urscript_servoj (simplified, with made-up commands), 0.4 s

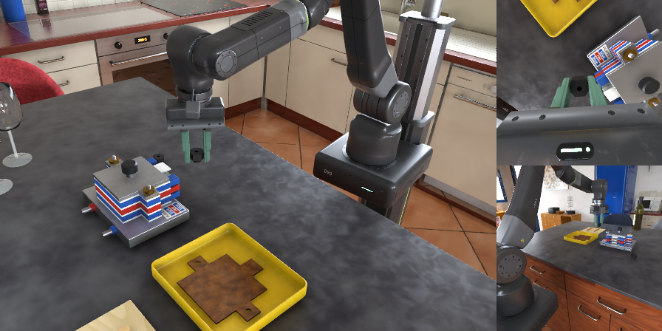R joints 8 41 62 0 77 -58, 632 -142 161, 0 1 -100, 77 -64 -1, 28. Torso joints 529. Base. Camera 1164 431 628, -66 -54 -53, -65 76 4
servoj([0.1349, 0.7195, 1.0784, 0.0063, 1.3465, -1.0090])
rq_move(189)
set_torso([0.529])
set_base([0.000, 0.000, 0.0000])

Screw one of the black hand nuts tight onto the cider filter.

servoj([0.1557, 0.8147, 0.9099, 0.0027, 1.4142, -1.8244])
rq_move(255)
